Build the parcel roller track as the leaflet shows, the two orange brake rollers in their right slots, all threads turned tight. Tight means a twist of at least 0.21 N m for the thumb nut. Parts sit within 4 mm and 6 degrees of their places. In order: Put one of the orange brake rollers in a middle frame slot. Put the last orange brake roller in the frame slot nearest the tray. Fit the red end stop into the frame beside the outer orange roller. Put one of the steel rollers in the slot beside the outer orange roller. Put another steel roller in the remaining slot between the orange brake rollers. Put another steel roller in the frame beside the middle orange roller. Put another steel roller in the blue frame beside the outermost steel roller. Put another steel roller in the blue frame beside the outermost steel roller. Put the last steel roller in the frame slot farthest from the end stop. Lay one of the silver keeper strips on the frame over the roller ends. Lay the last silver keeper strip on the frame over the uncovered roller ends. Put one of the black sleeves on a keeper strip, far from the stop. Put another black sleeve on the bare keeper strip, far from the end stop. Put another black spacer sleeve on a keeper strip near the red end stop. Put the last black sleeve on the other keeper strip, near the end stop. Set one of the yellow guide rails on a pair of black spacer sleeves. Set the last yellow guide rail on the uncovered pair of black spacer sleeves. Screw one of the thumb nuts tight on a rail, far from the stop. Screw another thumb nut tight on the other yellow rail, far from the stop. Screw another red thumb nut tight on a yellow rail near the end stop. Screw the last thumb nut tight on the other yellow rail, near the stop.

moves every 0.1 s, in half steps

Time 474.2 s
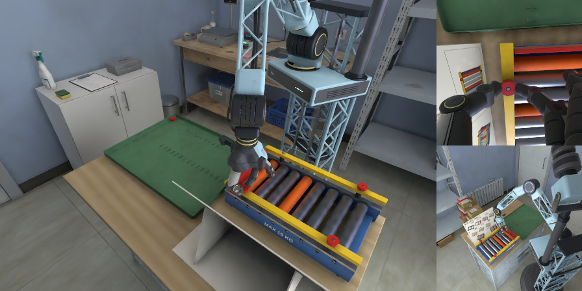C537 R519647391503600503576495564021t500475675i530598675m500519677r470600674e530496469

R498498500500530500500m500461479r500497501
Rr500495502
R498498501500502502500
hold
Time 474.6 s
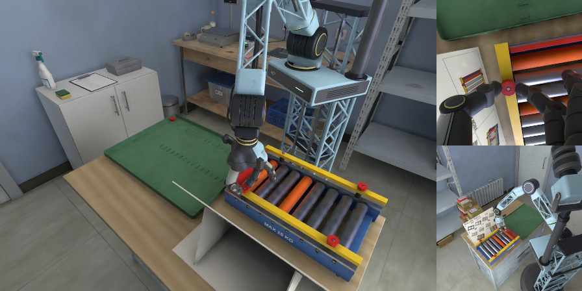C537 R519647391503600503580496560021t500475675i530597676m500519677r470596676e533495468

R500498502500502500500
Rt500524490m500465482
Rt500511496m500483493
Rt500499500m500499500
Rm500501500
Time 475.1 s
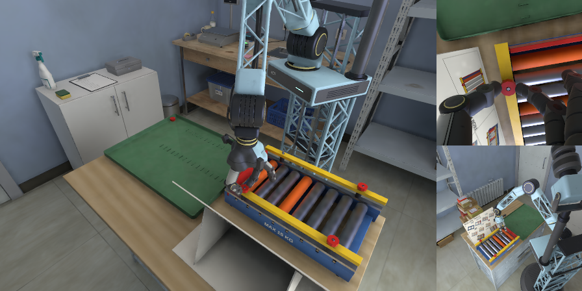C537 R519647391503600503580496560023t500474675i530597676m500520677r470595676e532495468

hold
R500500500t500499500
Rm500501500
Rt500498500
R500498500
R500484500m500500499
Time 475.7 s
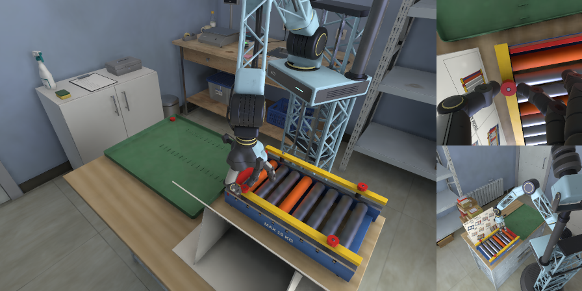C537 R518647391503600503581496559028t500472675i530597676m500523678r470595676e532495468

R498462500t500501500
R493444511500506500500t500497500i500505497m500504500r500506497
R485436527500514500500t500493500i500515491m500510501r500516492
R466452562500530500500t500489500i500520487m500513501r500517491
